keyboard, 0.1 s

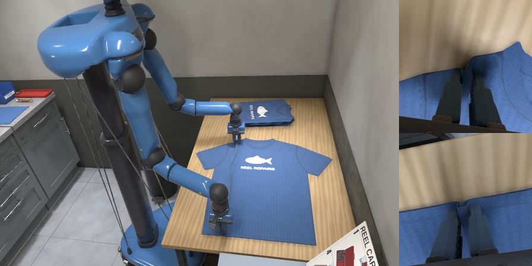R -22 1082 827, 0 100 0, -98 0 19, 15. L 100 1082 1437, 0 100 -1, 98 0 -19, 16. Base. Camera 1096, -6 57 82, 99 11 0

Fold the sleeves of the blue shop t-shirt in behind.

R> x1 L> x3
